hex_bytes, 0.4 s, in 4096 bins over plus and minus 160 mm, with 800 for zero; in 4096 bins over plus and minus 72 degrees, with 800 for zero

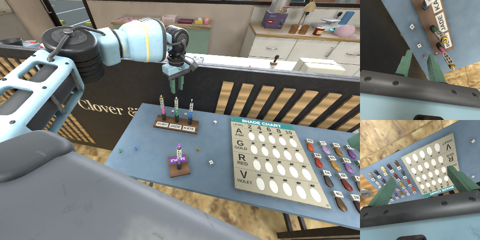R 383 206 115, 1 100 0, -92 0 38, 110. L -14 358 530, 0 100 0, -78 0 -63, 34. Base. Head 22 47. Camera 1386, 0 73 68, 100 0 0

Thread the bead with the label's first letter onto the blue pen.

8008008008008008000006E4813A568027FF643B1A800800800800800
